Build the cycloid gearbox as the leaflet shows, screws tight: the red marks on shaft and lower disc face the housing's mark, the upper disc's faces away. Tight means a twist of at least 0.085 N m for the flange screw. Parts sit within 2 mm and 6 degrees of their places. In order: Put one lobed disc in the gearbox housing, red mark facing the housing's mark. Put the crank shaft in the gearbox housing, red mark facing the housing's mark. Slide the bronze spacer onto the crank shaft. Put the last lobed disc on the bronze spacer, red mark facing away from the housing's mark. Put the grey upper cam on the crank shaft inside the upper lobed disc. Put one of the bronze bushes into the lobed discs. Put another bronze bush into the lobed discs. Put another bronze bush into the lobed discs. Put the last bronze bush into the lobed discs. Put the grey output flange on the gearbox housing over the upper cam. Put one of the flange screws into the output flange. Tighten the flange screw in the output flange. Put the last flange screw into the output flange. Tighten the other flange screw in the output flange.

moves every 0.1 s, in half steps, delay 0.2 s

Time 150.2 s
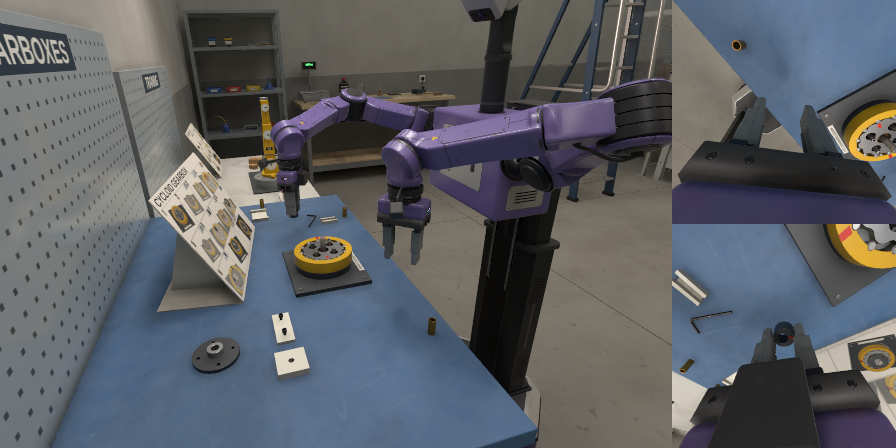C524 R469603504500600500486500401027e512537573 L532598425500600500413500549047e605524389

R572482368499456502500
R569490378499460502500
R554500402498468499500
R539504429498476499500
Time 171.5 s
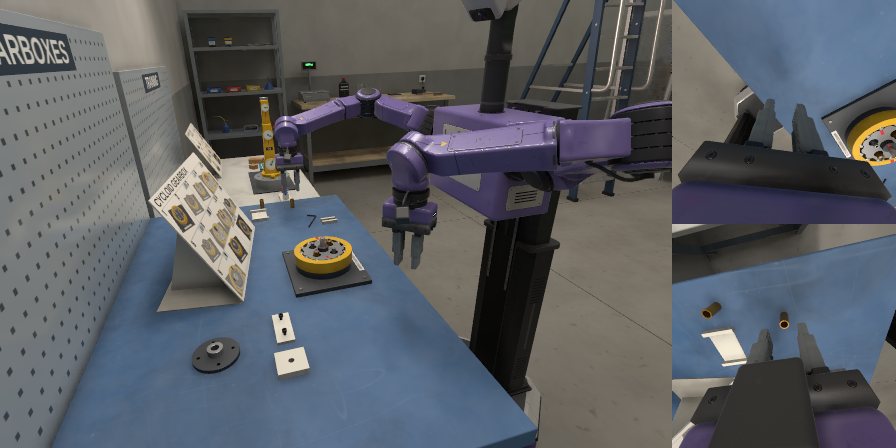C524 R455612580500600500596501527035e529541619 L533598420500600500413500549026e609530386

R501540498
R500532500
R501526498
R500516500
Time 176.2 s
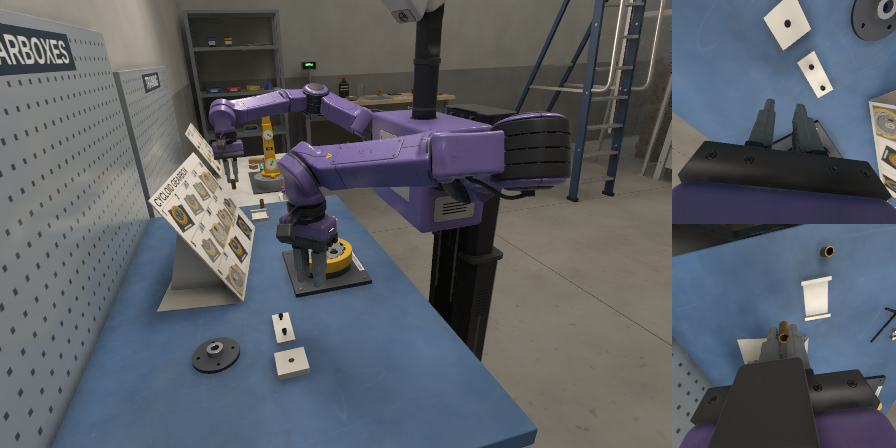C524 R410594557500600500596500527013e481534602 L486598406500600500413500549026e562530372

R573510410500476500500
R590510393500472500500
R601510381500468500500
R603512378498468499500
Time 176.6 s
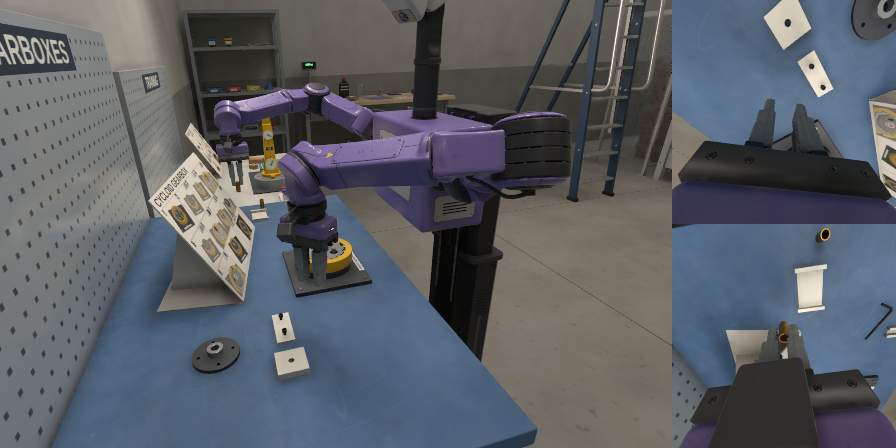C524 R419595547500600501593500536013e481533602 L486598406500600500413500549026e562530372

R603512378498468499500
R603512378498468499500
R603512378498466499500
R603512378498466499500
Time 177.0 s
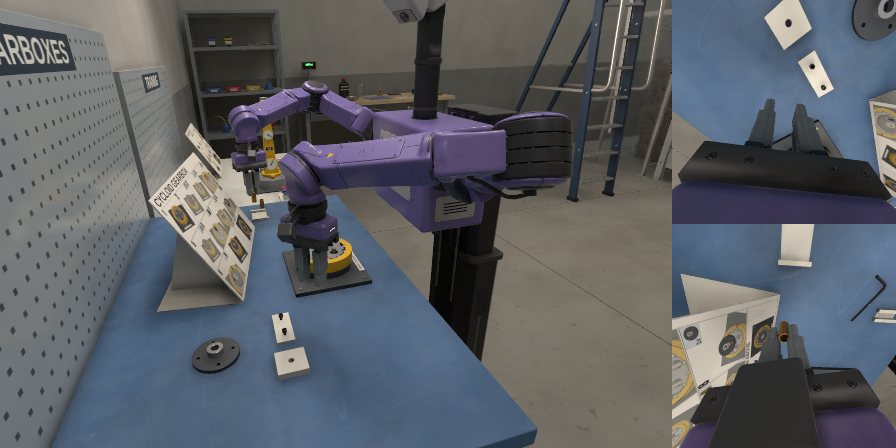C524 R437597525500600501584500554013e478531596 L486598406500600500413500549026e562530372

R604512376498466499500
R604510376498468499500
R603510378498468499500
R602508379497468500500
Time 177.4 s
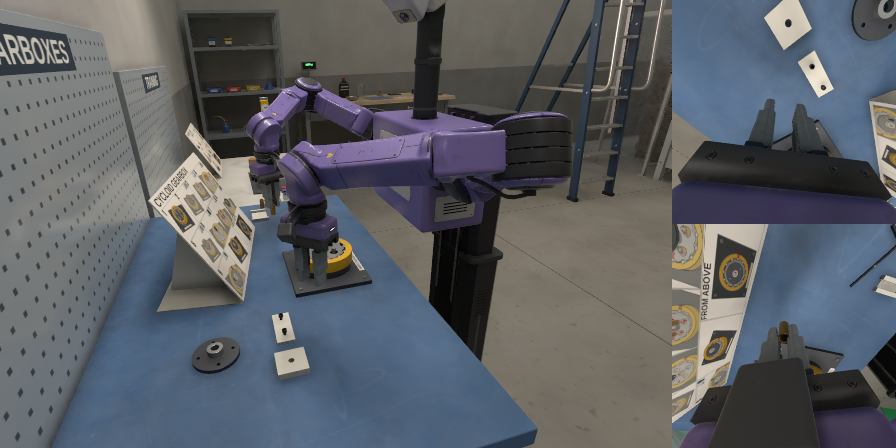C524 R455599504500600501571499570013e472528581 L486598406500600500413500549026e562530372

R598508384497470500500
R590506393497472497500
R573504413497478497500
R553502434498482499500
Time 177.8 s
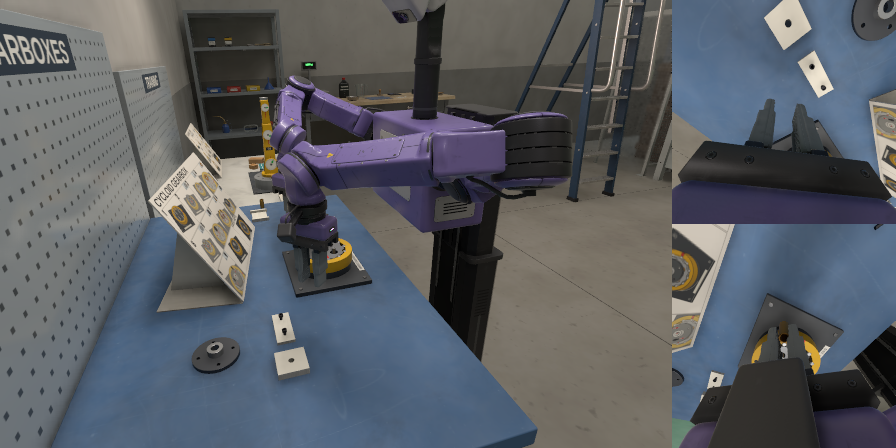C524 R473601483499600501557500582013e468526562 L486598406500600500413500549026e562530372

R529500462
hold
hold
hold
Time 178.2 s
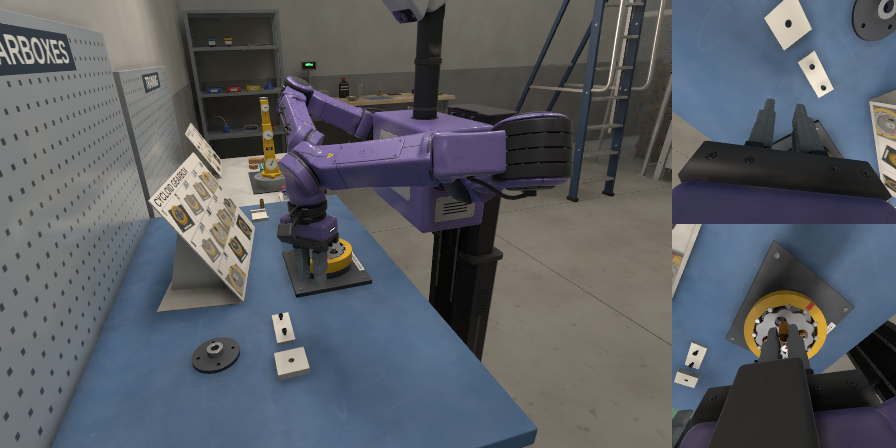C524 R482601472500600501549500587013e468526553 L486598406500600500413500549026e562530372

hold
hold
R498506499
R497512497
R496518499
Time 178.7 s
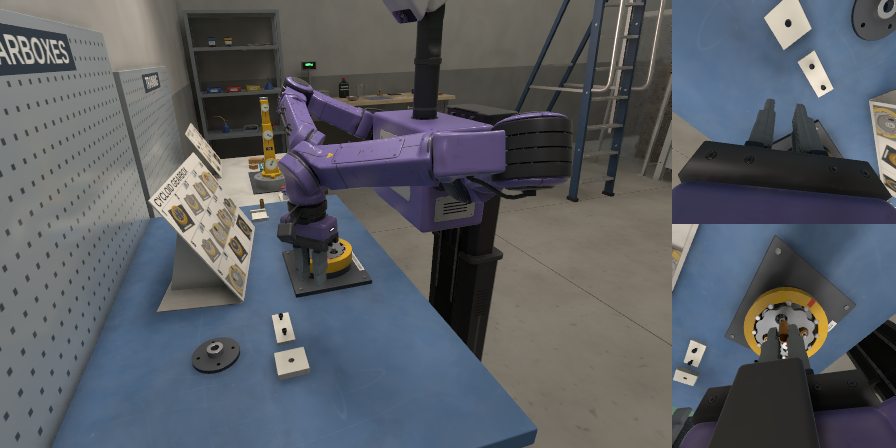C524 R482601472500600500549500587013e468527553 L486598406500600500413500549026e562530372

R497518500
R499518502
R500520500
R500530500
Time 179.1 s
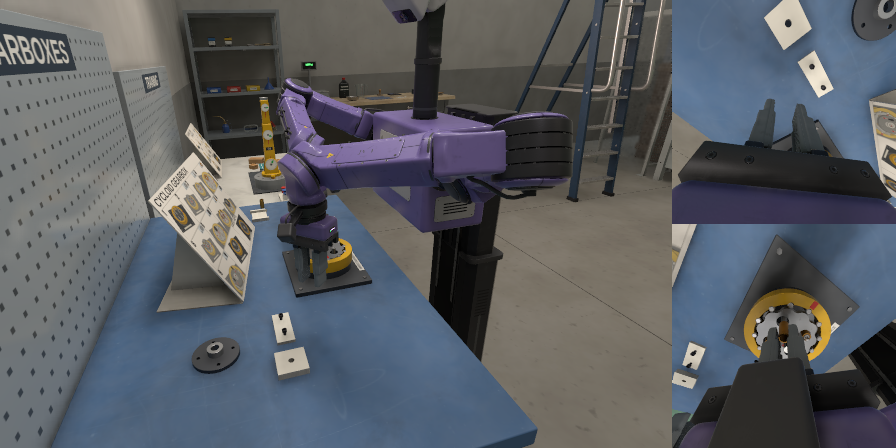C524 R481604472500600500549500587013e468528552 L486598406500600500413500549026e562530372

R500540500
R500540500498500499500
R500532500
R500520500
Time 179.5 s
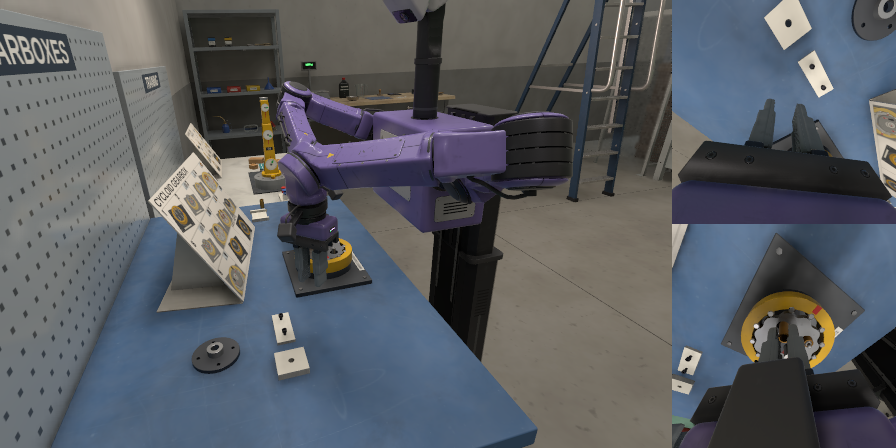C524 R481610472500600500549500587013e467531551 L486598406500600500413500549026e562530372

hold
R500502500
hold
hold
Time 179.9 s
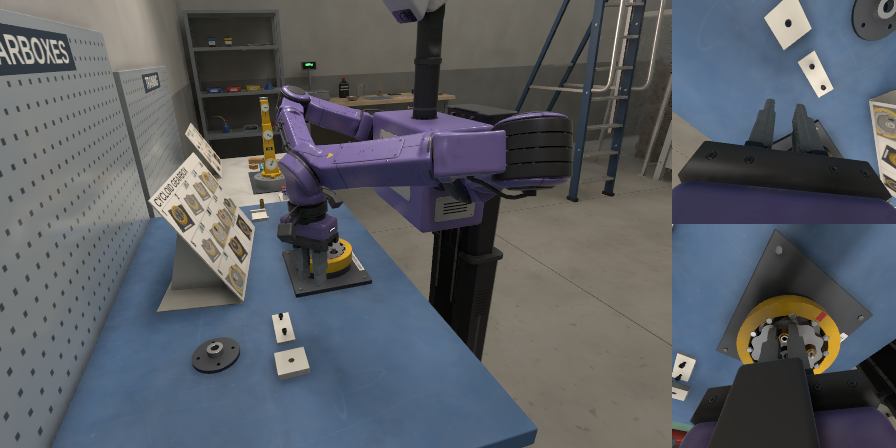C524 R481613472500600500549500587013e466532551 L486598406500600500413500549026e562530372

R500500500500500500512
hold
hold
hold
R500480500 L504500485
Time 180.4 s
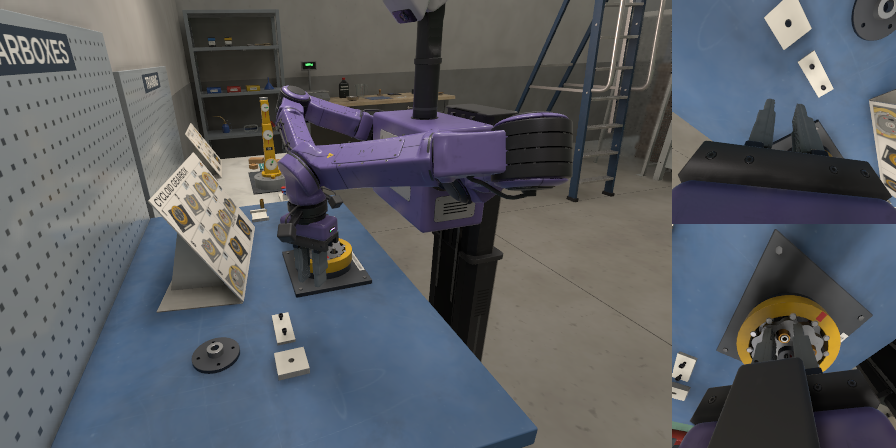C524 R481613472500600500549500587025e466532551 L486598406500600500413500549026e562530372

R500444500 L512498461
R500406500 L519498443
R502386501 L521496444
R492400522 L515500460
R471436562 L507500480
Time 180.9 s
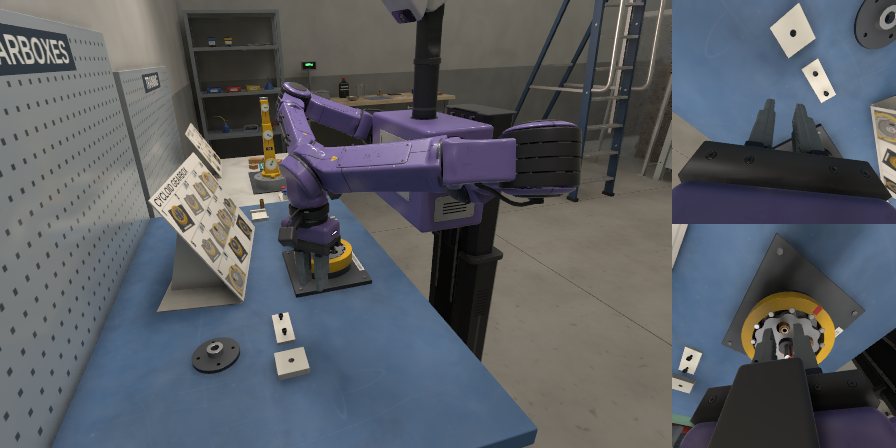C524 R481603472500600499549500587025e468526553 L488598399500600500413500549026e567535370

R448476602
R434504630500500500500 L499498502
R431520638500500500510
R432526639
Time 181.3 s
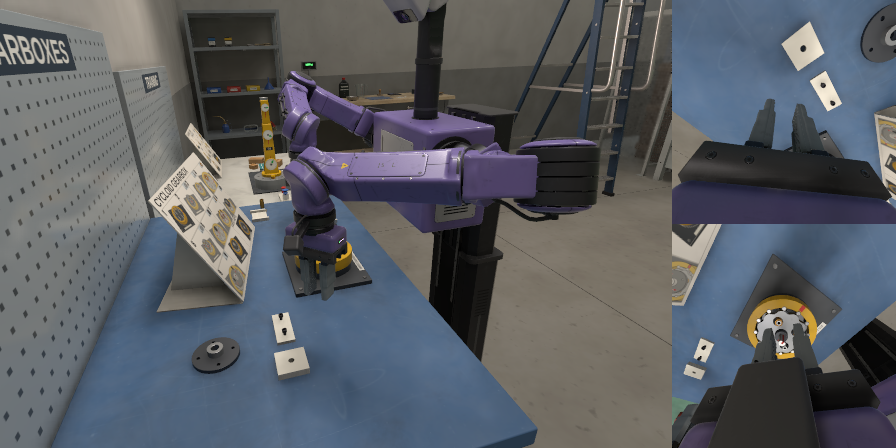C524 R475592483500600499549501587025e471524569 L489598395500600500413499549026e569537370

R435528636
R434528638
R432530639
R432530639
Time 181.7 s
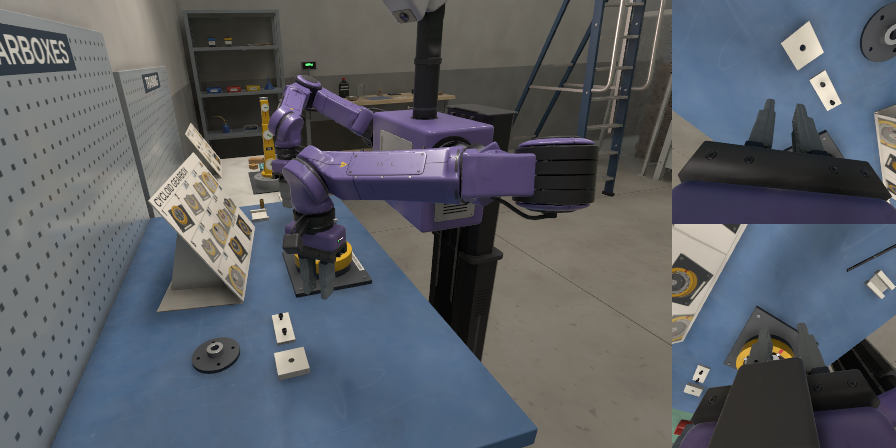C524 R463596507500600498549502587035e477529593 L489598396500600500413500549026e569537370

R432532639
R434530638
R432530636
R431532638
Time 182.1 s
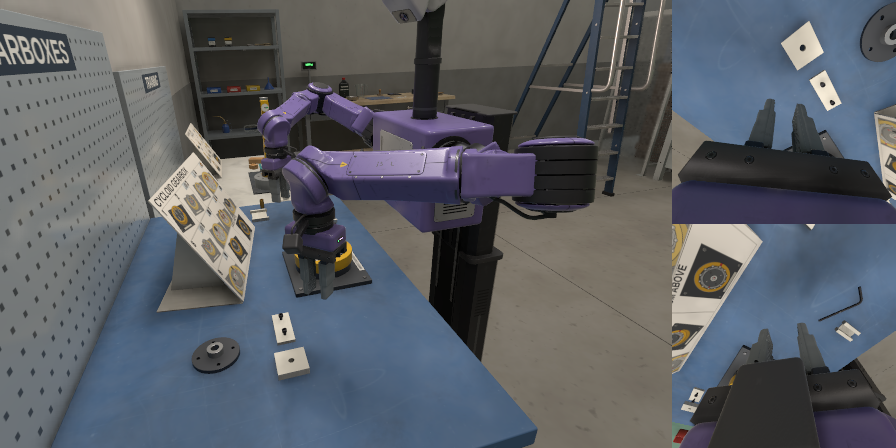C524 R452601531500600498549502587035e487537610 L489598396500600500413500549026e569537370

R431532638
R432532639
R436530635
R440528627
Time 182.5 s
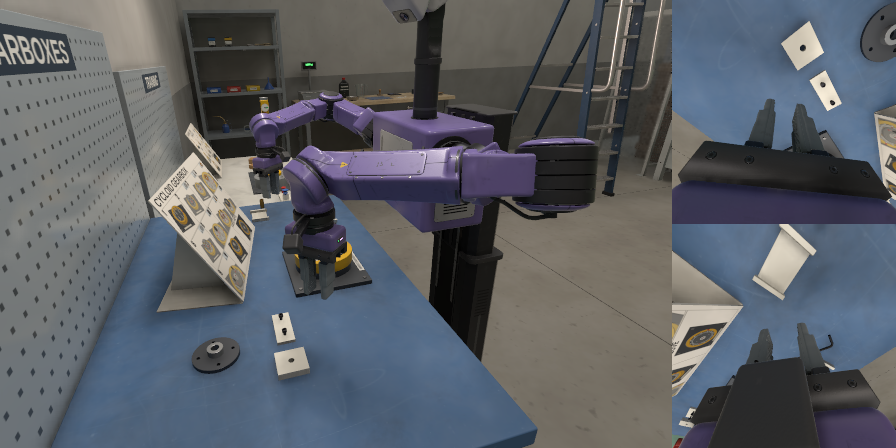C524 R440606555500600498549502587035e496545619 L489598396500600500413500549026e569537370

R448524608504500501500
R458518585
R474514556
R485506530
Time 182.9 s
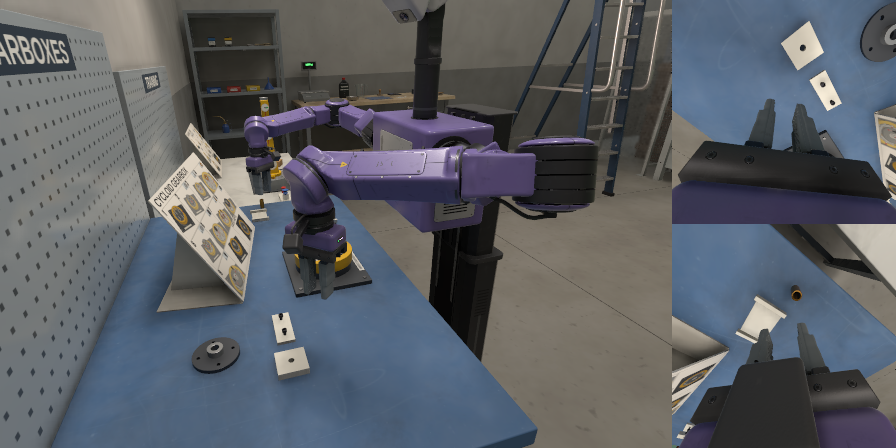C524 R429611576500600498549501587035e500549622 L489598396500600500413500549026e569537370

hold
hold
hold
R499524502
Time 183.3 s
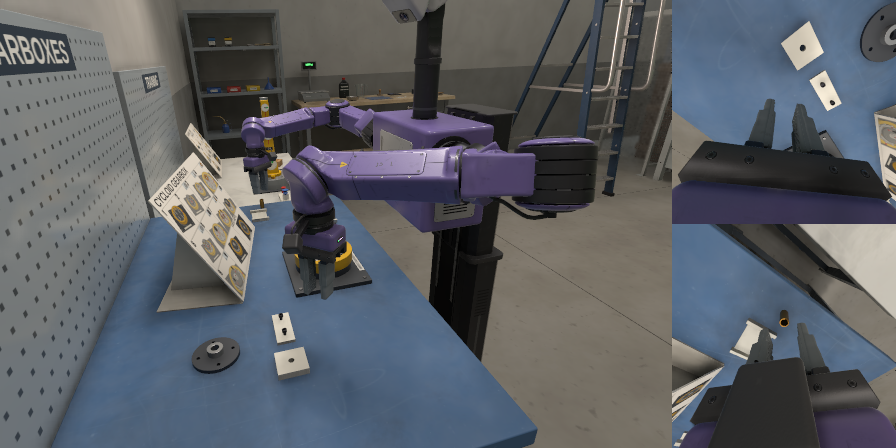C524 R427612582500600500549500587035e500550622 L489598396500600500413500549026e569537370

R499546502
R499558502
R499548502
R499530502
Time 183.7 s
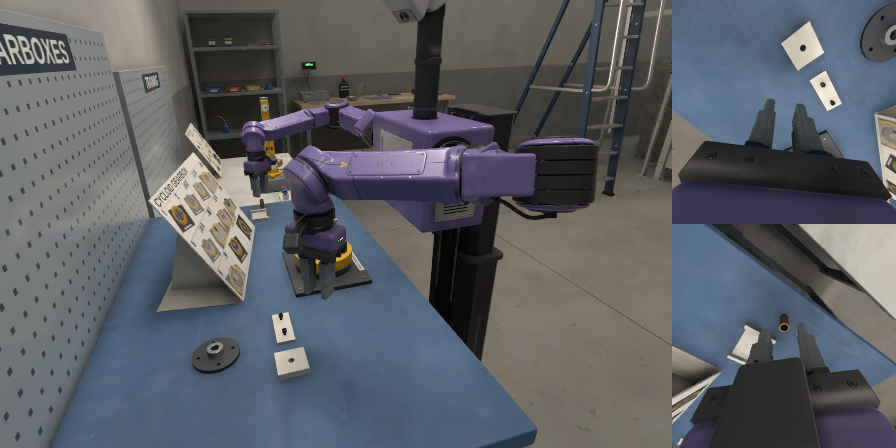C524 R427618582500600500548500587035e499550622 L489598396500600500413500549026e569537370

hold
hold
hold
R501500498500500500464
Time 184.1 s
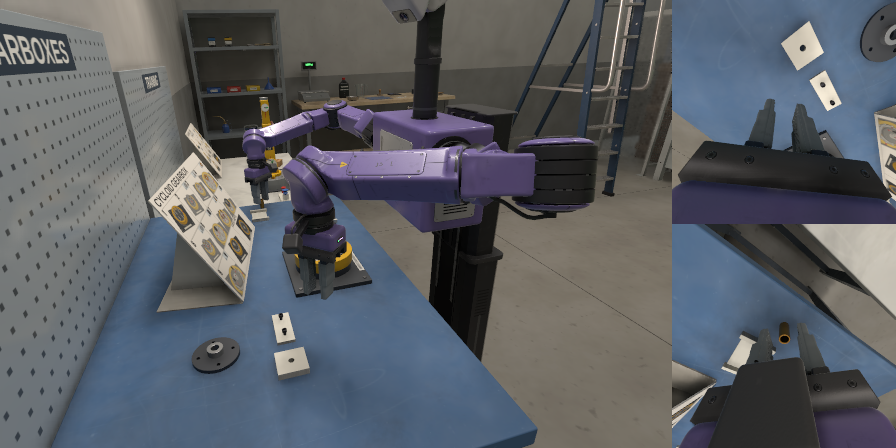C524 R426622582500600500549500587035e499550621 L489598396500600500413500549026e569537370

hold
hold
R500500500
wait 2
R503474500
R513448498
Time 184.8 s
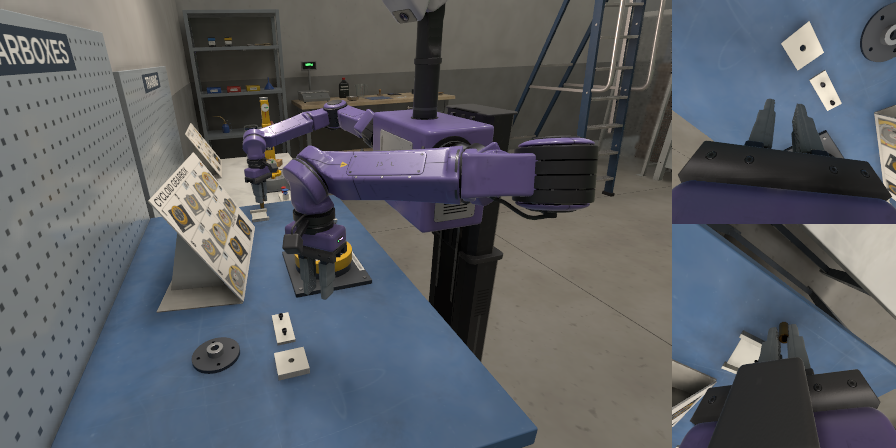C524 R427622582500600500549500587014e499550621 L489598396500600500413500549026e569537370

R545432483
R583436463
R608442440
R614442421
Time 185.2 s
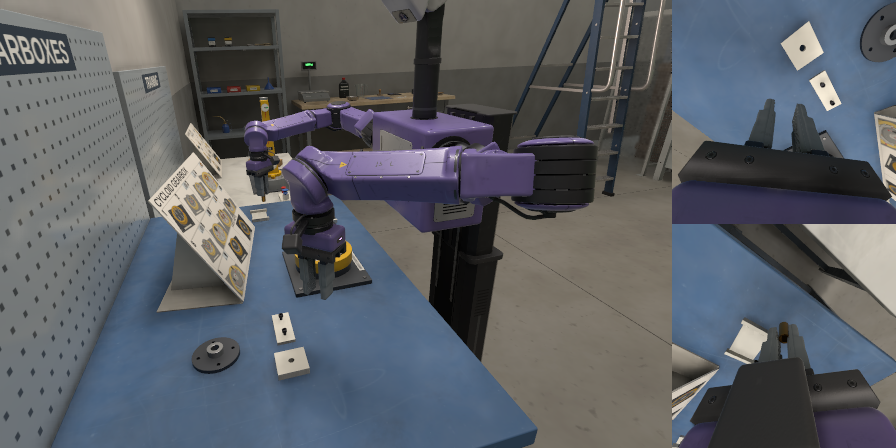C524 R433612579499600500549501587014e504554624 L489598396500600500413500549026e569537370

R610444407 L500500500
R606446399
R604450392
R601452389
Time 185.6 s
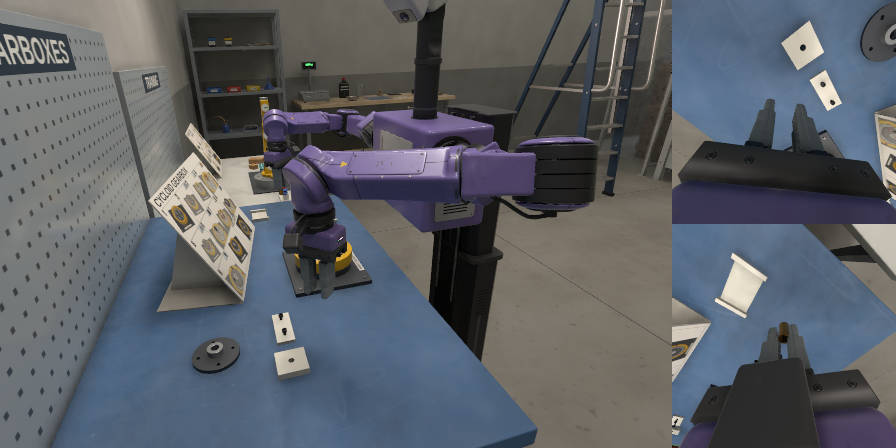C524 R452602564499600500549500587014e508558626 L489598396500600500413500549026e569537370

R597456385e451424469
R594458383
R592464376
R589466373
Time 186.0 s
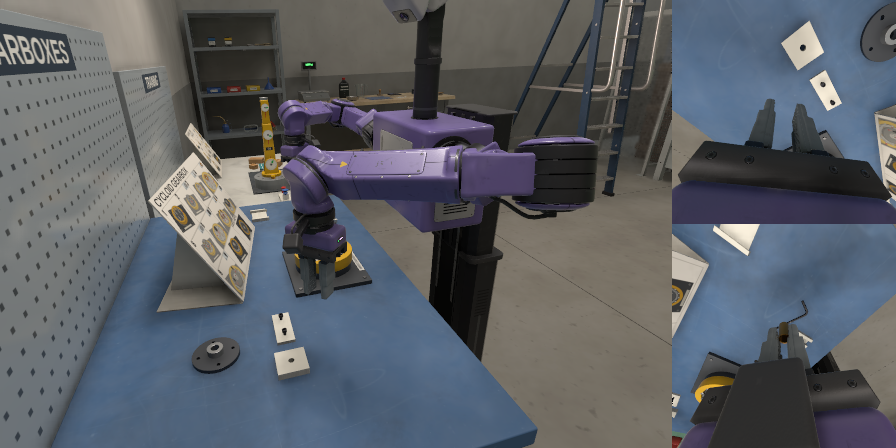C524 R469594544499600501549499587014e501545621 L489598396500600500413500549026e569537370

R584472369
R579476366
R575484362
R569490356
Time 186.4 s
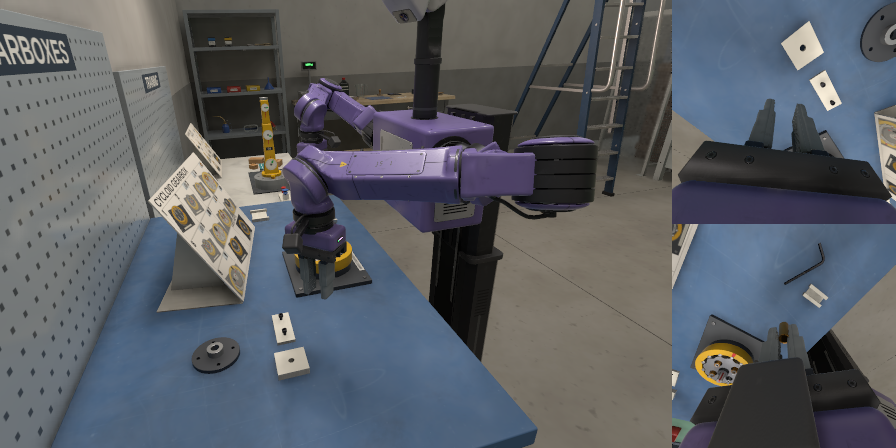C524 R484589522499600502549499587014e488527605 L489598396500600500413500549026e569537370

R561502353
R553512351
R540526350
R524538353
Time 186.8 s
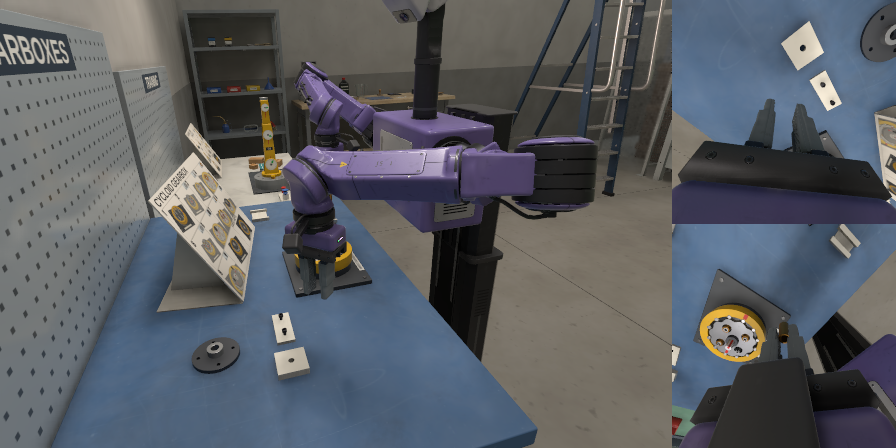C524 R495588497499600501549499587014e477516576 L489598396500600500413500549026e569537370

R507552365
R494558380
R488556409
R486546436
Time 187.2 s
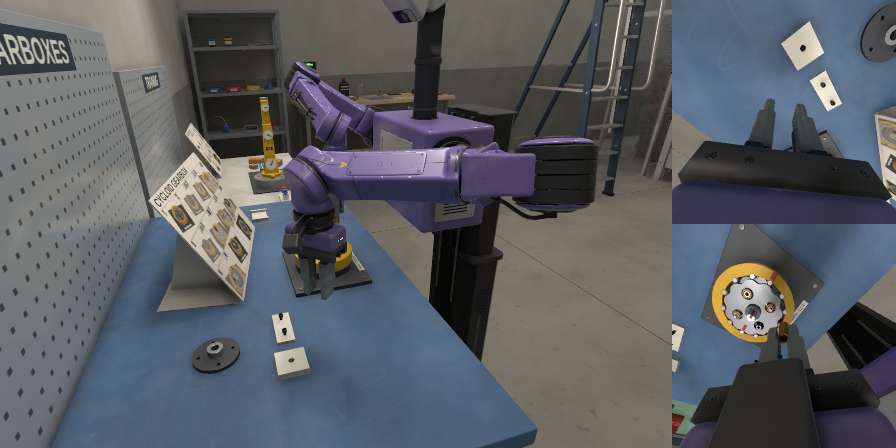C524 R497596473500600501549499587014e473518550 L489598396500600500413500549026e569537370

R490528465
hold
hold
hold
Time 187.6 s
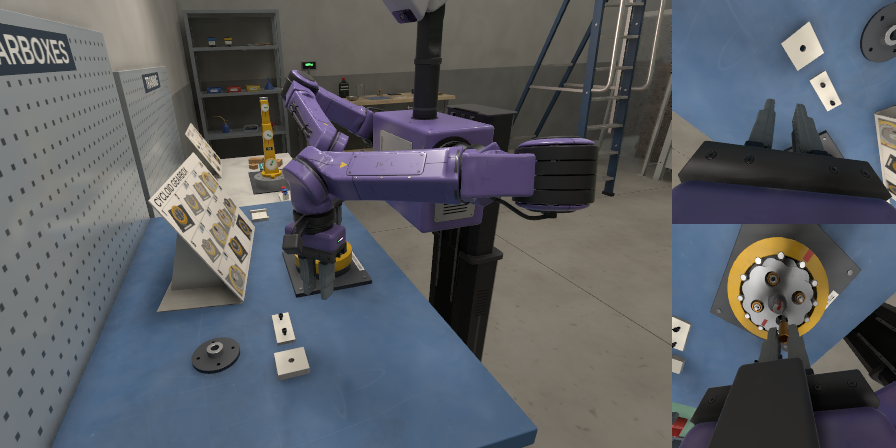C524 R495602464500600500549500587014e473522541 L489598396500600500413500549026e569537370

R500508500
R501514498
R500518500
R500516500
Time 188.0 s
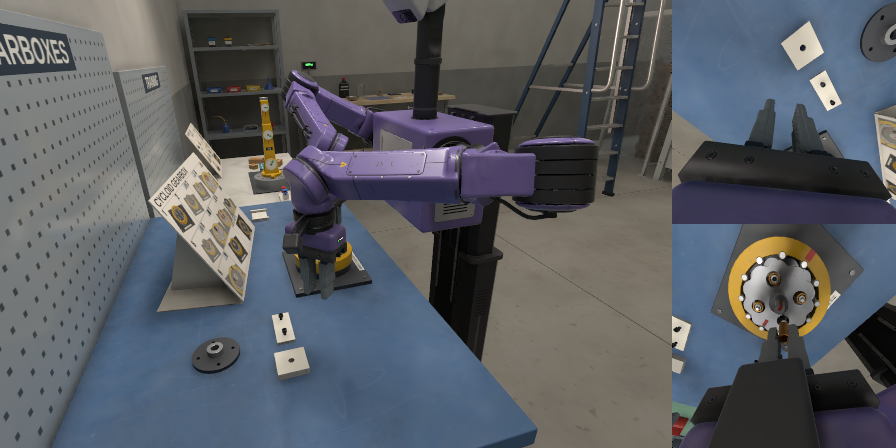C524 R495603464500600500549500587014e472523541 L489598396500600500413500549026e569537370

R502518501
R502524501
R500532500
R500538500
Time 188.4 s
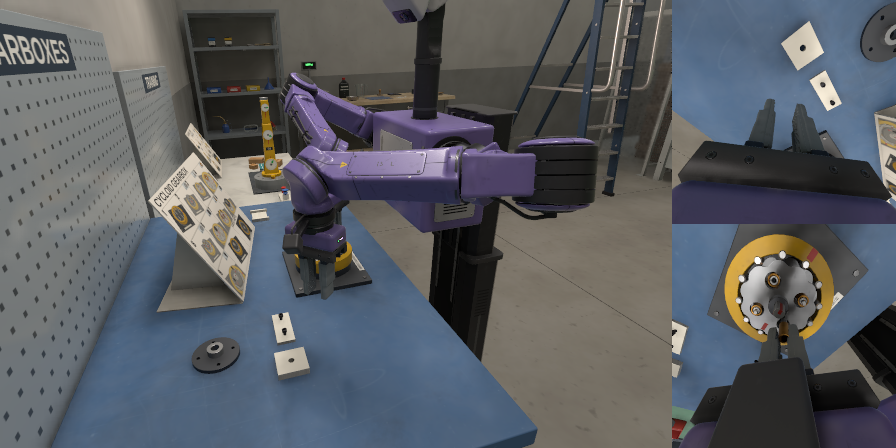C524 R495607464500600500549500587014e472524540 L489598396500600500413500549026e569537370

R500534500
R500528500
R500516500
hold
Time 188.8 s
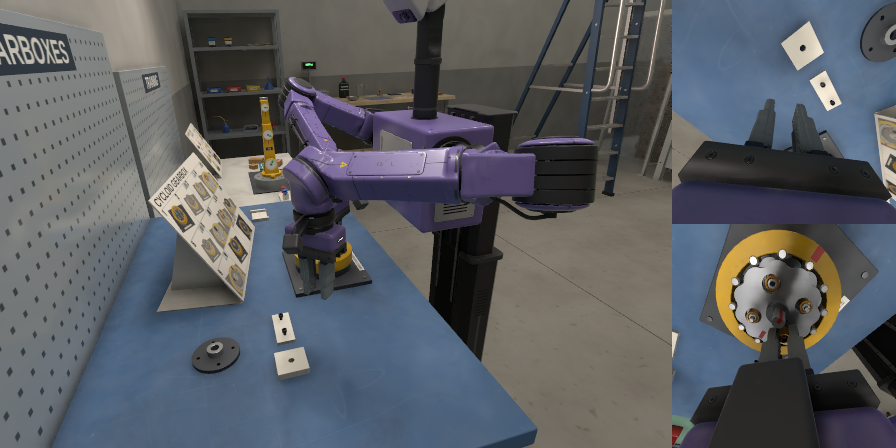C524 R495613464500600500549500587014e471527539 L489598396500600500413500549026e569537370

hold
R500500500500500500512
hold
hold
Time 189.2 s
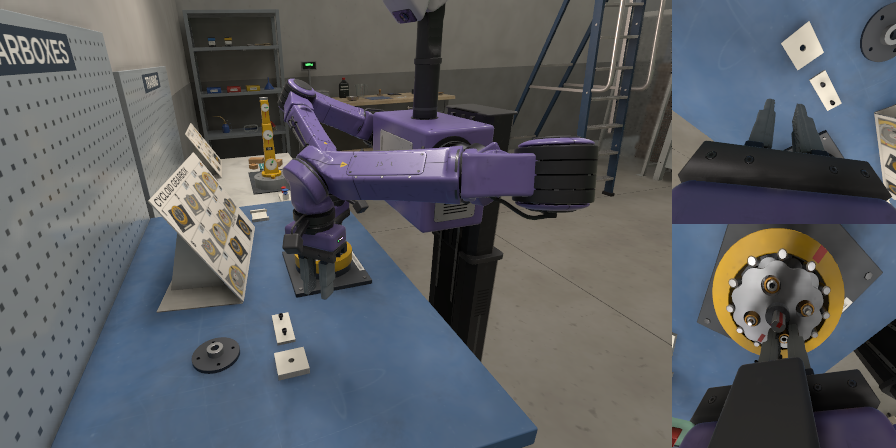C524 R495614464500600500549500587026e471527538 L489598396500600500413500549026e569537370

hold
R502494501 L494502500500496500528
R502462501 L461512496500480500500
R500422500 L421524491500458500500
R497392500 L385536487500440500500e382444534
R494384508 L365544486500428500500e366458544
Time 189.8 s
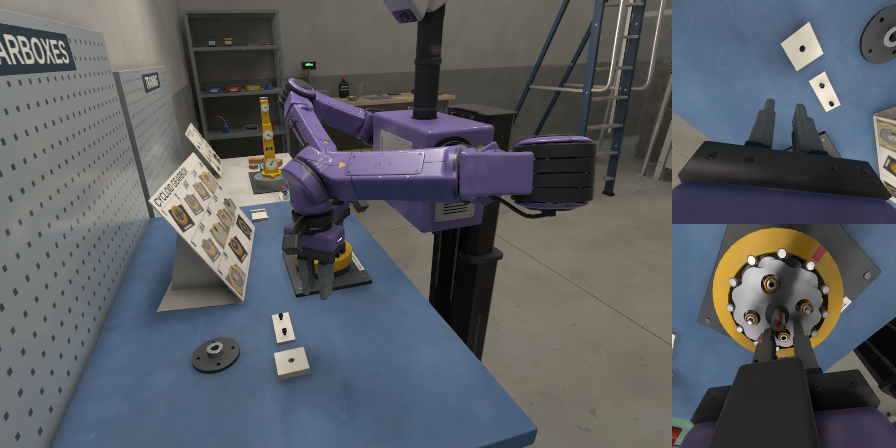C524 R495610464500600500549500587026e472525540 L486599395500600500410500543026e563532371

R480402543 L358546485499424502500e360480552
R460426581 L358546485499424504500
R443452620 L367544487499428504500
R434466638 L377540491499436504500
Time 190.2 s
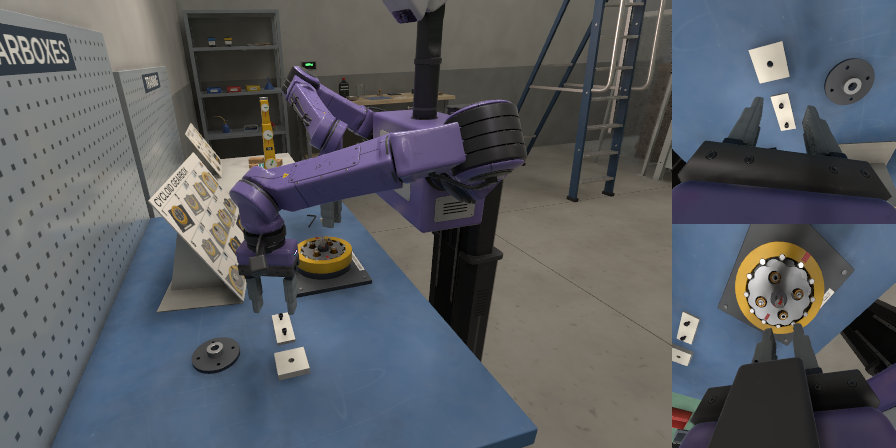C524 R493591468500600500549500587026e474517551 L463607392502600500400502502054e538527380

R431476644 L404532493500448503500
R433480642 L430524493500462503500
R434482640 L461514493500478503500
R435484642
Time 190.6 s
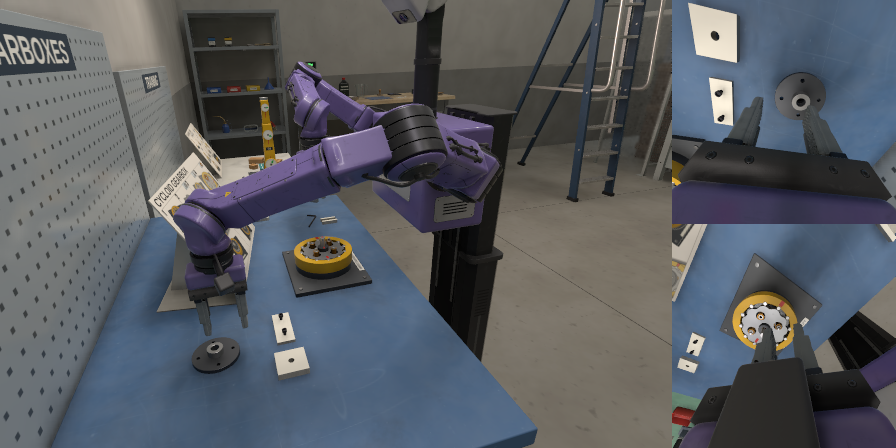C524 R482585491500600499549501587026e476518578 L443614391501600500406501466054e521532390

R433486645
R433488645
R436490637
R442494624
